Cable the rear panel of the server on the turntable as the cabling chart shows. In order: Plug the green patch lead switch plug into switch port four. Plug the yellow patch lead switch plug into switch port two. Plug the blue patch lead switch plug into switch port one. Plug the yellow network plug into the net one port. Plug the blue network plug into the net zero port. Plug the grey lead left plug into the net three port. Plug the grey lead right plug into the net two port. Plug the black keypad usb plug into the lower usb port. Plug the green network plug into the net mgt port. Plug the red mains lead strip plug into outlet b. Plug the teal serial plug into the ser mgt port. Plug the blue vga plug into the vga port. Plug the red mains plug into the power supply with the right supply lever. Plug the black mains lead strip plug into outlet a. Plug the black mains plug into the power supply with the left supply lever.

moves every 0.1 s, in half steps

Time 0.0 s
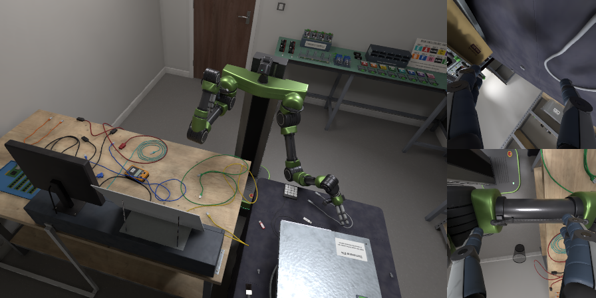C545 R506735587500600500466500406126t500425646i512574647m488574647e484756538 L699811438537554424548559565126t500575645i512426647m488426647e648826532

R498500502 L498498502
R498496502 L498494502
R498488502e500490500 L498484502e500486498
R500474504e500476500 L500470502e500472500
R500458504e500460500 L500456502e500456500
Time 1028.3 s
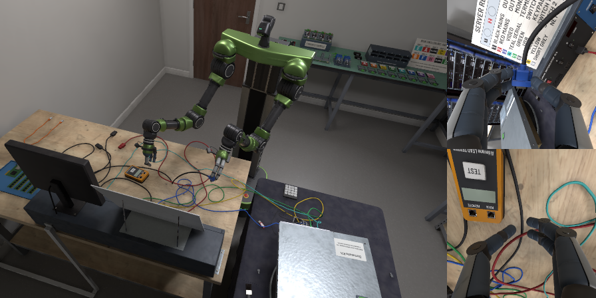C545 R417793509500600500521500598017t500482646i512517646m488516647e476768586 L510737441469526409478592534026t500523645i512479646m488479646e573764534

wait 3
R504518501498502500500
R504540501498504500500
R506556501
R506556501500504500500
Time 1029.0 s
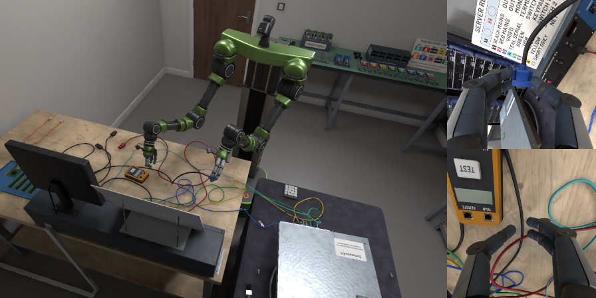C545 R418798509500600500522500598017t500482646i512517646m488516647e477769587 L510737441469526409478592534026t500523645i512479646m488479646e573764534

R506548501500504500500
R504540501
R504530501
R504522501500502502500
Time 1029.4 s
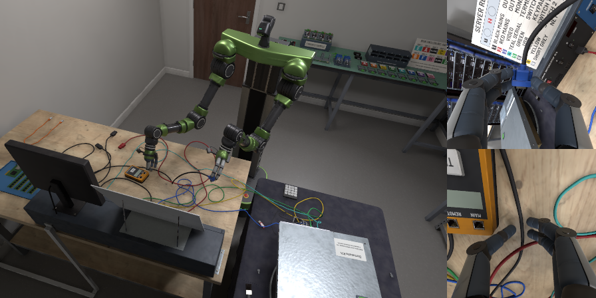C545 R418805509500600500524500597017t500482646i512517646m488516647e479770588 L510737441469526409478592534026t500523645i512479646m488479646e573764534

hold
hold
hold
hold
hold
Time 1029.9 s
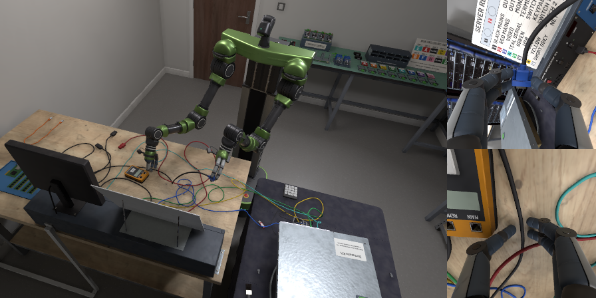C545 R418806509499600500524500597017t500483645i512517646m488516647e479771588 L510737441469526409478592534026t500523645i512479646m488479646e573764534

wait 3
Rt500501500m500499500
Rt500505500i500496500m500495500
hold
Rt500505500i500496500m500495500
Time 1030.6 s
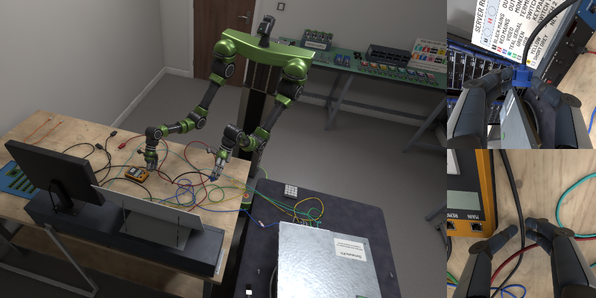C545 R418806508499600500524500597010t500486645i512514646m488513647e479771588 L510737441469526409478592534026t500523645i512479646m488479646e573764534

Rt500505500i500496500m500495500
Rt500505500i500496500m500495500
Rt500505500i500496500m500495500
Rt500505500i500495500m500495500
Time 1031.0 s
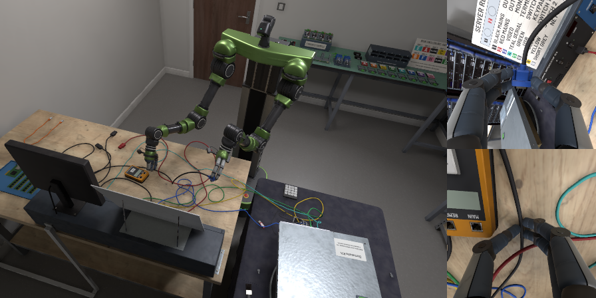C545 R418806508499600500524501597002t500490646i512510646m488509647e479771588 L510737441469526409478592534026t500523645i512479646m488479646e573764534

Rt500506500i500495500m500494500
Rt500507499i500495500m500493499
Rt500502499i500494500m500492499
Ri500493499
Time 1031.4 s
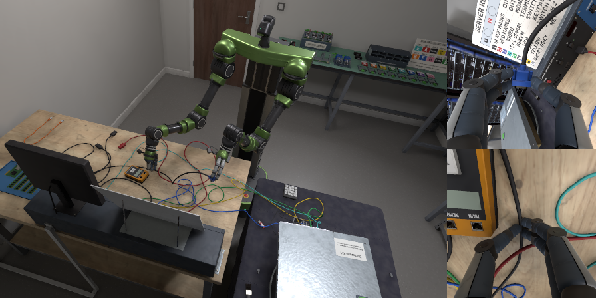C545 R418806509499600500524500597000t500490647i512507648m488506648e479771588 L510737441469526409478592534026t500523645i512479646m488479646e573764534

Rt500505498i500496498m500495498
Rt500511496i500494497m500493497
Rt500515494i500492496m500490495
Rt500516493i500490495m500488494
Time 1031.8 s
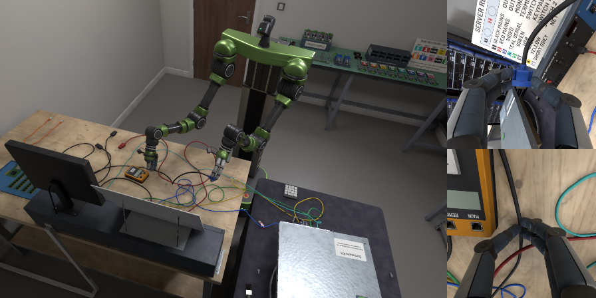C545 R418806508499600500524500597000t500490647i512506648m488506648e479771588 L510737441469526409478592534026t500523645i512479646m488479646e573764534

R502506502
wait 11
R502500504
R502496504
R502486504
R502478502
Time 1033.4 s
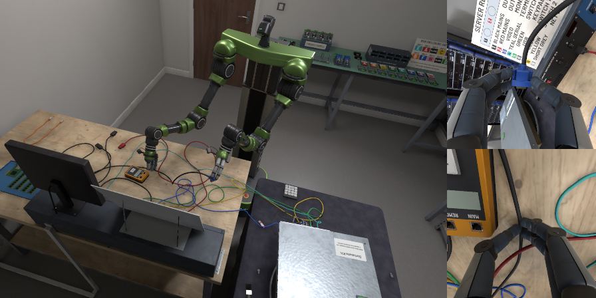C545 R418806509500600500524500597000t500491647i512506647m488506648e479771588 L510737441469526409478592534026t500523645i512479646m488479646e573764534

R502464502
R502454502
R502440502
R502428500
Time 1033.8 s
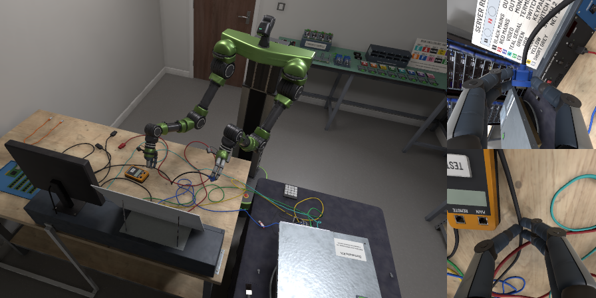C545 R418800509500600500524500597000t500491647i512506647m488506648e478770587 L510737441469526409478592534026t500523645i512479646m488479646e573764534

R502418500
R502410502
R502404502
R502406502
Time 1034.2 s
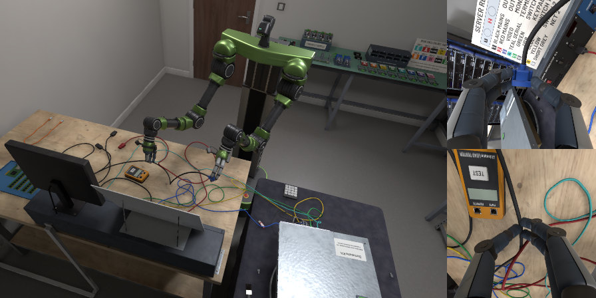C545 R418787509499600500524500597000t500491647i512506647m488506648e476767584 L510737441469526409478592534026t500523645i512479646m488479646e573764534

R504432501
R504460501
hold
hold
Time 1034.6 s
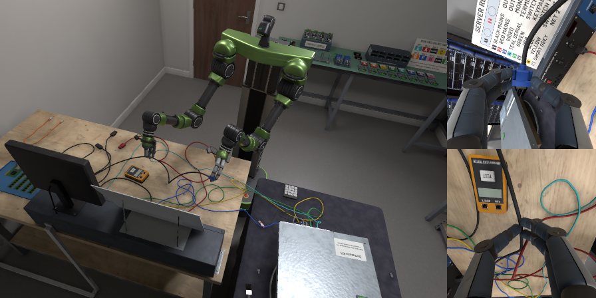C545 R418779509500600500524500597000t500491647i512506647m488506648e474764582 L510737441469526409478592534026t500523645i512479646m488479646e573764534

hold
R502496502
R502496498498500500500
R500494480493500505500
R499492456485500512500
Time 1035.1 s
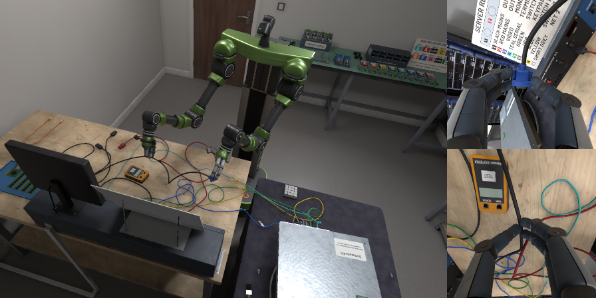C545 R418778508499600499524501597000t500491647i512506647m488506648e474764582 L510737441469526409478592534026t500523645i512479646m488479646e573764534

R495490430476500519500
R495490414471500524500
R494490404469500526500
R494490400467500526500
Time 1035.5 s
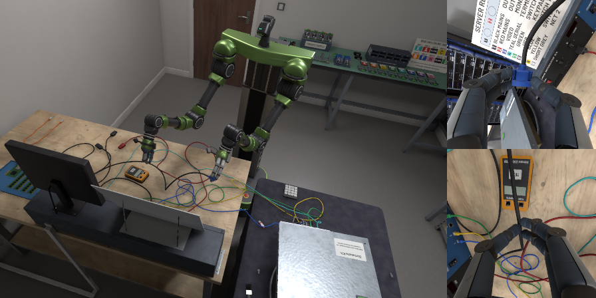C545 R417777495489598486523516596000t500491647i512506647m488506648e476764580 L510737441469526409478592534026t500523645i512479646m488479646e573764534

R492498400467502528500
R494508400465500528500
R494518400465500528500
R494524402465500526500
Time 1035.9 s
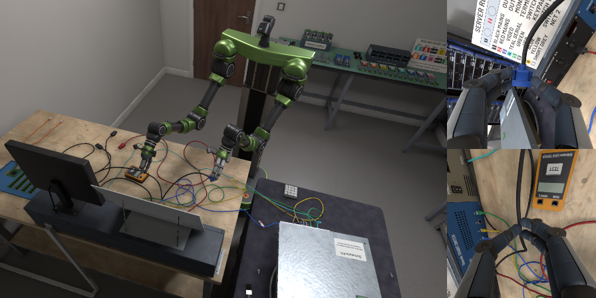C545 R415778479475592469520536591000t500491646i512506647m488506648e480764578 L510737441469526409478592534026t500523645i512479646m488479646e573764534

R493534410469500524500
R492546420474500521500
R491564441482500516500
R489580459m500489495
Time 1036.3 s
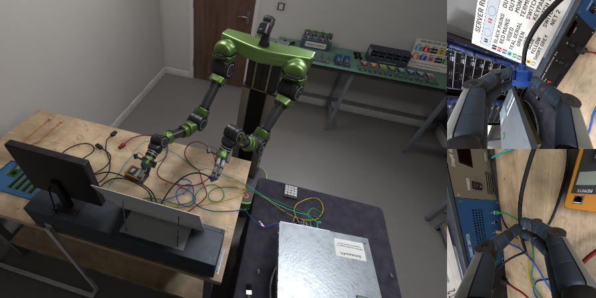C545 R413784465465583457515551585000t500492646i512506647m488505648e482764576 L510737441469526409478592534026t500523645i512479646m488479646e573764534

R491580473493500505500
R492566483
R495542493
hold
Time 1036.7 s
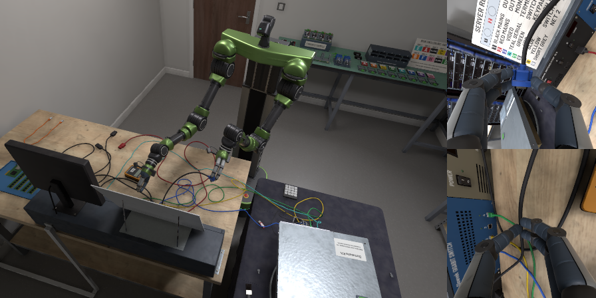C545 R411796461463581454514553584000t500492646i512506647m488505648e481762574 L510737441469526409478592534026t500523645i512479646m488479646e573764534

hold
hold
hold
hold
Rt500507496i500496497m500496497
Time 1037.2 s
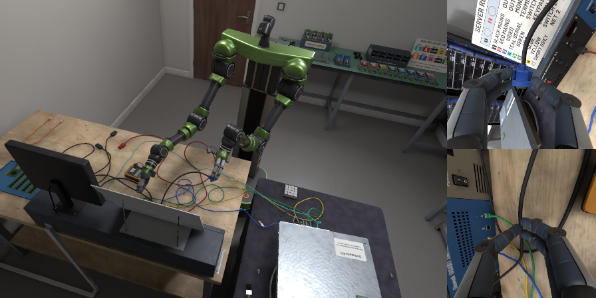C545 R411797461463581454514554583000t500492646i512506647m488505648e481762574 L510737441469526409478592534026t500523645i512479646m488479646e574764534

Rt500495499i500507499m500507499
Rt500487499i500513499m500515499
Rt500486500i500513500m500515500
Rt500490500i500511500
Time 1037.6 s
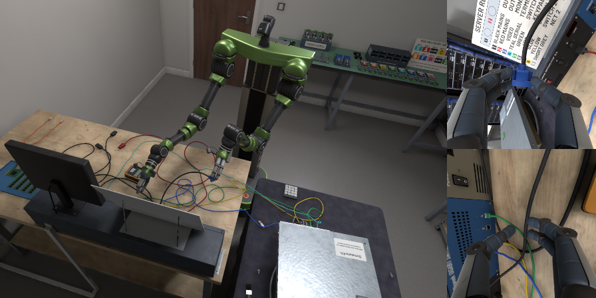C545 R411797461463581454514554583022t500480646i512520647m488519647e481762574 L510737441469526409478592534026t500523645i512479646m488479646e573764534

Rt500496500i500507500
Rm500501500
Ri500501499
Ri500499499
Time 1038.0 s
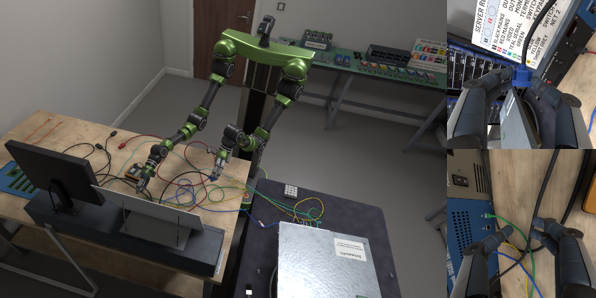C545 R411797461463581454514554583028t500478645i512525646m488521647e481762574 L510737441469526409478592534026t500523645i512479646m488479646e573764534

R504494501i500498499
R507482507i500497500
R514464514
R523436525
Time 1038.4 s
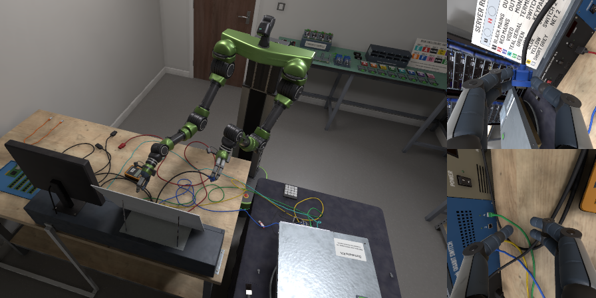C545 R412794462463581454513554583027t500478645i512522646m488521647e482763575 L510737441469526409478592534026t500523645i512479646m488479646e573764534

R530418533
R526430529
hold
hold
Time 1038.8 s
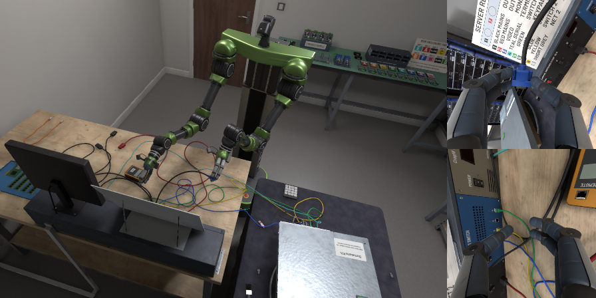C545 R415784466463581454513554583027t500478645i512522646m488521647e484767578 L510737441469526409478592533026t500523645i512479646m488479646e574764534

hold
hold
hold
R502464504
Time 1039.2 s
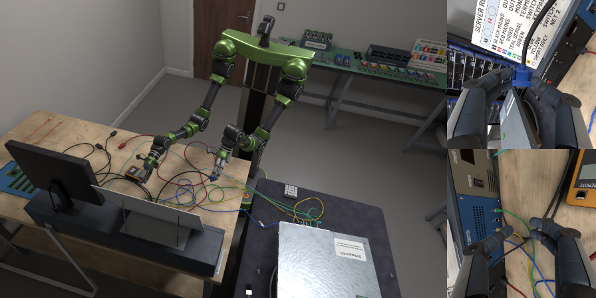C545 R415784466463581454514553583027t500478645i512522646m488521647e484767578 L510737441469526409478592534026t500523645i512479646m488479646e574764534

R505434505502500504500
R510412513512502517500
R521414526526502533500
R535424542541506551500
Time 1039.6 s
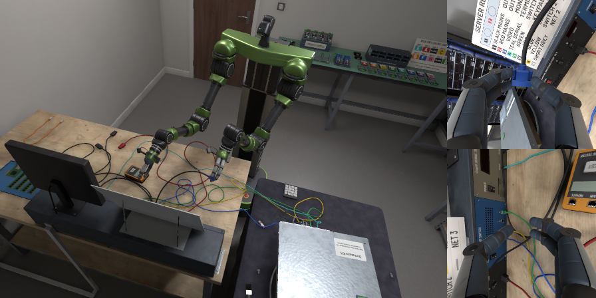C545 R417772468455580460509548587027t500478645i512522646m488521647e485766576 L510737441469526409478592533026t500523645i512479646m488479646e574764534

R552434558551508566500
R567438572556512576500
R581438585556514582500
R598440593557514586500
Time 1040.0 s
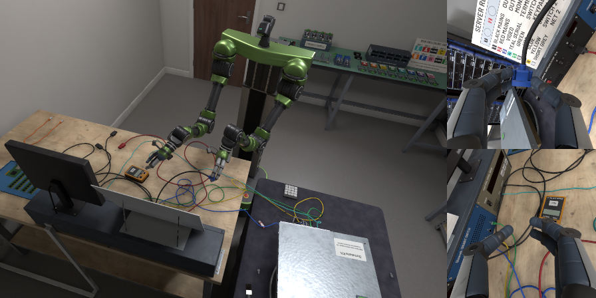C545 R426762480424563485499523597026t500478645i512521646m488521647e495770577 L510737441469526409478592534026t500523645i512479646m488479646e573764534

R613440599557514588500
R623442602557512590500
R628444603557510590500
R625448599559508587500
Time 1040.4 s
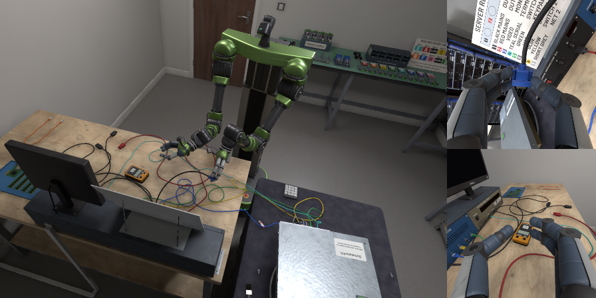C545 R444753496403523503501492600026t500478645i512521646m488521647e509778586 L510737441469526409478592534026t500523645i512479646m488479646e573764534

R620450594561508585500
R615452586563510583500
R611454581565512583500
R606456574564516581500
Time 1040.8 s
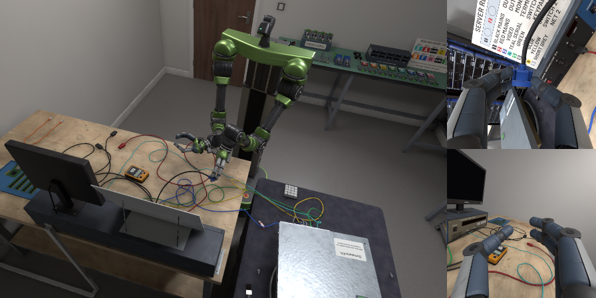C545 R461744509403477507515463592026t500478645i512521646m488521647e517784599 L510737441469526409478592534026t500523645i512479646m488479646e573764534

R601458568564518579500
R598460562564522577500
R594464557564526577500
R589468551562532575500
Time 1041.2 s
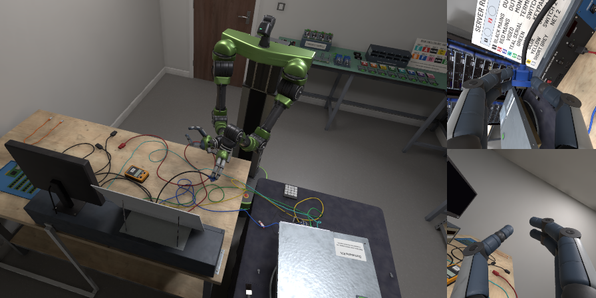C545 R476737519422438502544447572026t500478645i512521646m488521647e519788611 L510737441469526409478592534026t500523645i512479646m488479646e573764534

R582472544557536572500
R569478536545532557500
R554484528531524540500
R534490518517514524500
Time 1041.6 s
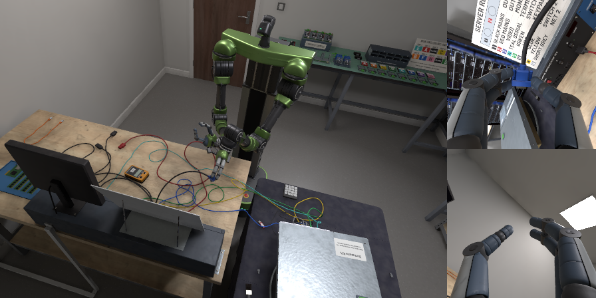C545 R487733524443418495570449550026t500478645i512521646m488521647e519789619 L510737441469526409478592534026t500523645i512479646m488479646e573764534

R519492510
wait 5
R500500502
hold
hold
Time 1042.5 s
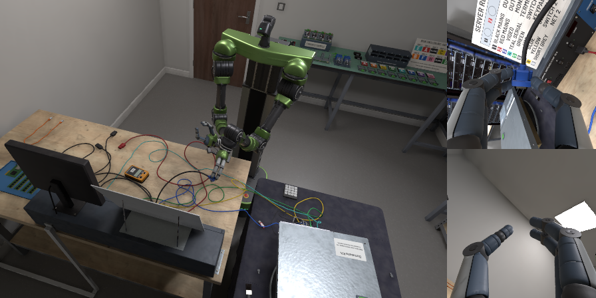C545 R489733525446416495573451548026t500478645i512521646m488521647e519789620 L510737441469526409478592534026t500523645i512479646m488479646e573764534

R500500504 B500502500
B499507502
B498516504
B497525506
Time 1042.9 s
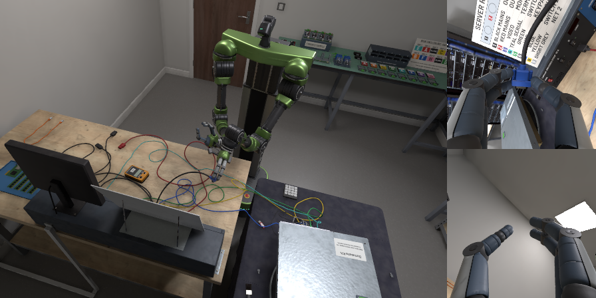C545 R491733524446416494572450548026t500478645i512521646m488521647e522789619 L513737440470526408478592533026t500523645i512479646m488479646e577764533

B496533508
B495540510
B495547511
B494553513
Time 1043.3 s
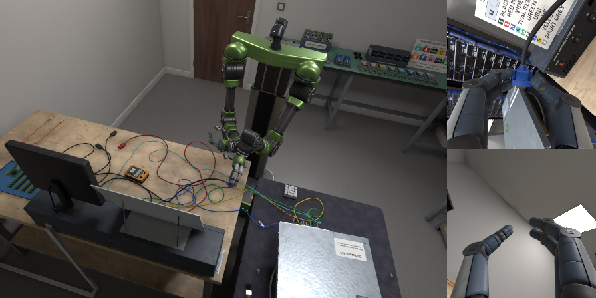C545 R508733517446416493571451550026t500478645i512521646m488521647e538789612 L531737434472526408477592533026t500523645i512479646m488479646e595764528

B493558514
B492563516
B491567517
B491569517
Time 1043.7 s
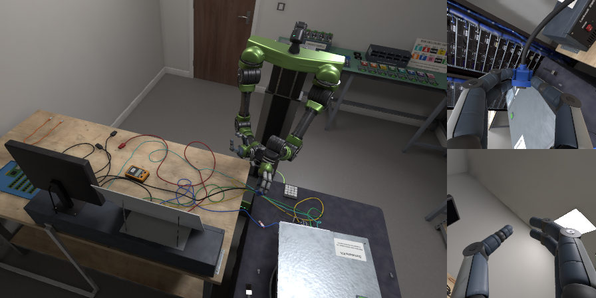C545 R541733504447416490568450554026t500478645i512521646m488521647e564789602 L569737423477526406476592532026t500523645i512479646m488479646e625764520

B491570517
B491571517
B491571517
R500498502 B492569517
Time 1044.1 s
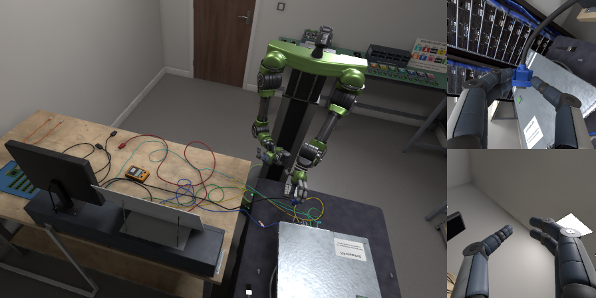C545 R577733493447416488566450557026t500478645i512521646m488521647e594789592 L608737413481526405474592531026t500523645i512479646m488479646e660764513

B492566517
B492562515
B493557514
Lt500471487m500524490 B494552513
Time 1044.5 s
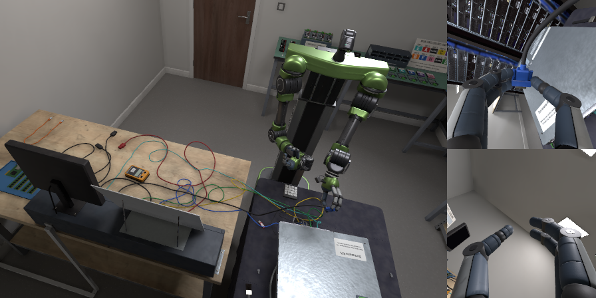C545 R606733486448416485563451560026t500478645i512521646m488521647e621789584 L641737407485526405473592530026t500523645i512479646m488479646e690764509

B494546511
B495539509
B496531508
B498523506
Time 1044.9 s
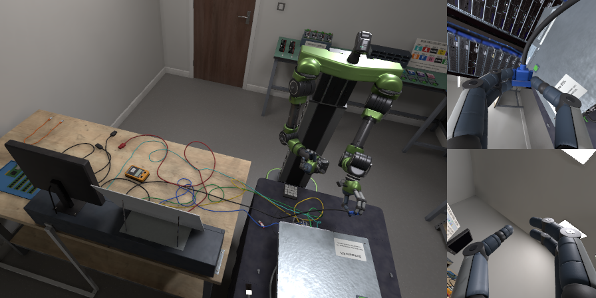C545 R630733480449416484561451562026t500478645i512521646m488521647e639789580 L668737403488526404472592528026t500523645i512479646m488479646e710764507

B499515504
hold
hold
hold
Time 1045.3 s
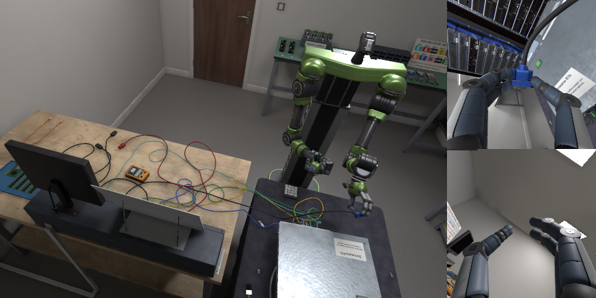C545 R634733479449416483561450562026t500478645i512521646m488521647e643789579 L672737402489526404472592528026t500523645i512479646m488479646e715764506

hold
hold
hold
R506516499504504503500 L492502515496510486500
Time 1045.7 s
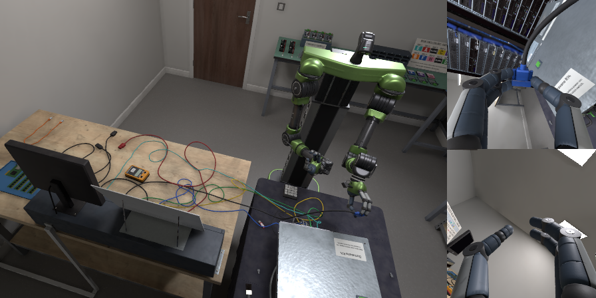C545 R633733479448416483561450562026t500478645i512521646m488521647e643789579 L672737402489526404472592528026t500523645i512479646m488479646e714764506

R506534499509510509500 L480506531492522471500
R508554497516514512500 L464510553488536453500
R510566497518516514500 L456512568485546441500
R512572497516514512500 L450512583482552436500
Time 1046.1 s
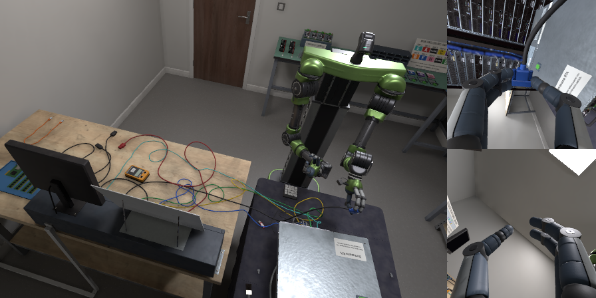C545 R635740479452414481567450555026t500478645i512521646m488521647e642789579 L667738408479524405495596526026t500523645i512479646m488479646e713766510

R514572498512510513500 L451512591481554432500
R516570498509506509500 L452512601480556432500
R516564498505502505500 L453510607480556432500
R516560498502498502500 L454508615480556432500
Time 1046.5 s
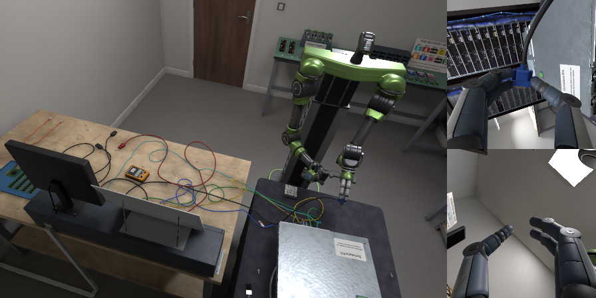C545 R637751478456413478572451549026t500478645i512521646m488521647e643789579 L659740423461526412537593510026t500523645i512479646m488479646e712771518

R518554498498494498500 L456508618477556430500
R520550498495492495500 L459508624477556430500
R522544497491490493500 L461512628477558430500
R526538497489490489500 L462512632480558432500
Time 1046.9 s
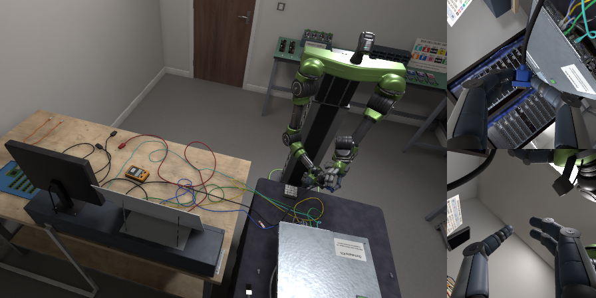C545 R640759477455413478569451553026t500478645i512521646m488521647e643789578 L652742442446533423567572484026t500523645i512479646m488479646e711775528

R532532496489490489500 L460514634480558432500
R538524497488490487500 L458518634481558432500
R540518499488492487500 L458522630482556434500
R538510499489494489500 L463520609487548445500
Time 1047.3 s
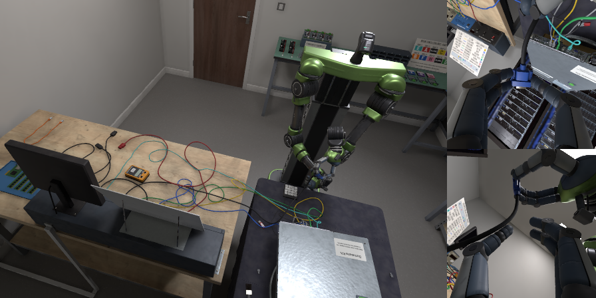C545 R645764477451415481563450559027t500477645i512521646m488521647e646788574 L645745463439548437579541454026t500523645i512479646m488479646e709778537

R531506502491498493500 L470518582491536459500
R520500502 L482512551495522474500
Rt500501500
hold
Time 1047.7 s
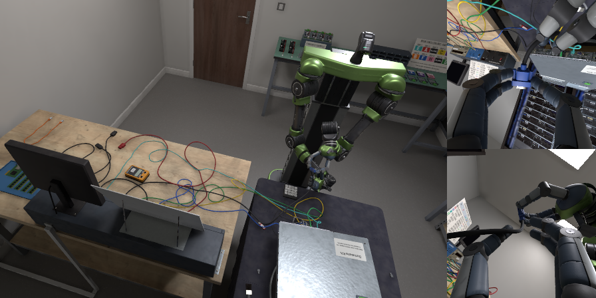C545 R649765477448416483561450562026t500478645i512521646m488521647e648788572 L641747473439556445577525441026t500523645i512479646m488479646e708779541

hold
hold
hold
Rt500499500
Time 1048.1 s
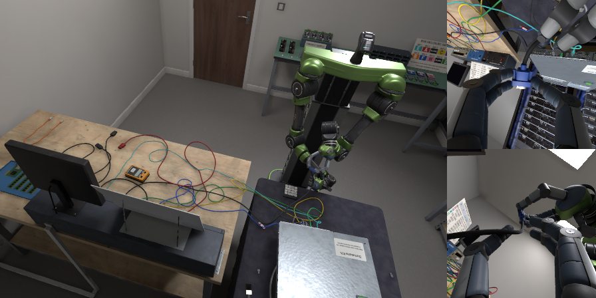C545 R649765477448416483561450562025t500479645i512521646m488521647e648788572 L641748474439557445576524440026t500523645i512479646m488479646e708779541

hold
hold
hold
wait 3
R494482499504502498500
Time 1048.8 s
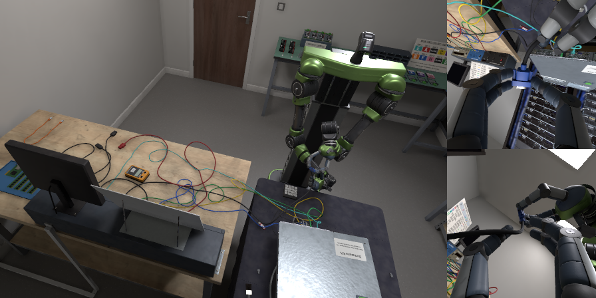C545 R649765477448416483561450562026t500478645i512521646m488521647e648788572 L641747474439557445576524440026t500523645i512479646m488479646e708779541

R485466496509504493500
R477450493513504490500
R475446493515504490500
R477454495511504493500
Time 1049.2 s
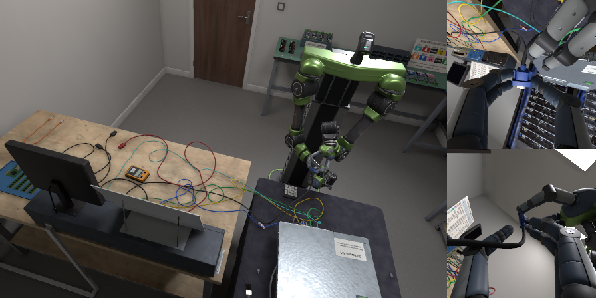C545 R646759475445419479560444557027t500477645i512521646m488521647e647788573 L641747474439557445576524440026t500523645i512479646m488479646e708779541

R483464496t500500501
R485472496
R487476496
R488480498t500501500
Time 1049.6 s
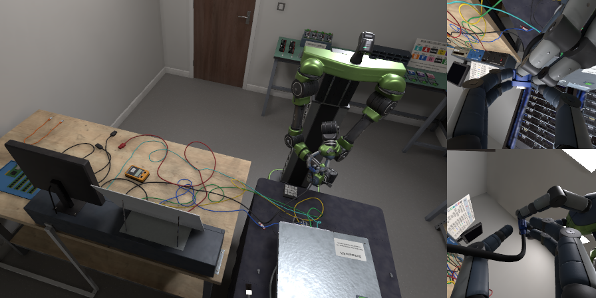C545 R643754474443421478560441555027t500477646i512521646m488521647e646788574 L641747474439557445576524440026t500523645i512479646m488479646e708779541

R492484499
R494488501t500501499
Rt500501499
Rt500501499
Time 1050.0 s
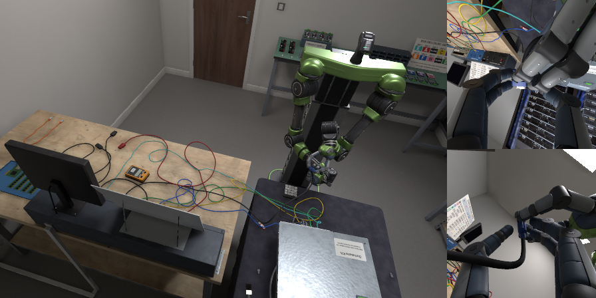C545 R642752474443421478560441555026t500478646i512521646m488521647e646788574 L641747474439557445576524440026t500523645i512479646m488479646e708779541

hold
hold
hold
hold
hold
hold
hold
Rt500500501
hold
hold
hold
hold
hold
hold
Rt500500499
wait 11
Rt500501501
hold
hold
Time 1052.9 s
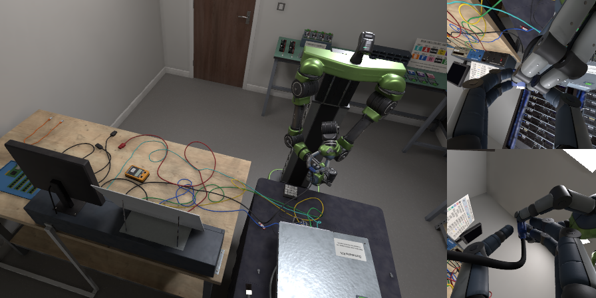C545 R641752474443421478560441555026t500478646i512521646m488521647e646788574 L641747474439557445576524440026t500523645i512479646m488479646e708779541

hold
hold
hold
Rt500500499
hold
hold
hold
hold
hold
hold
hold
hold
hold
hold
hold
hold
hold
Rt500500501
hold
hold
hold
hold
hold
Rt500500499
hold
hold
hold
Rt500501500
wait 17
Rt500500501
hold
hold
hold
Rt500503500m500498500
R502496500t500507499i500496500m500494499
